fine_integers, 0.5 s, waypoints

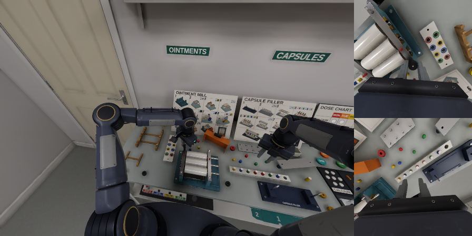R 410 -340 174, 0 0 -100, -50 -87 0, 30. L 443 38 116, 0 0 -100, 64 77 0, 24. Base. Camera 54 14 708, 71 13 -69, 18 -98 0
41026,-34012,17394,30342,-8089,-46,2971,44308,3844,11620,-10674,-29529,-15,2409,0,0,0

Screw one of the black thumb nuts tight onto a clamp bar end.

41034,-34008,17395,30332,-8085,-48,2971,44304,3875,11556,-11598,-29167,-3,3858,2,6,0
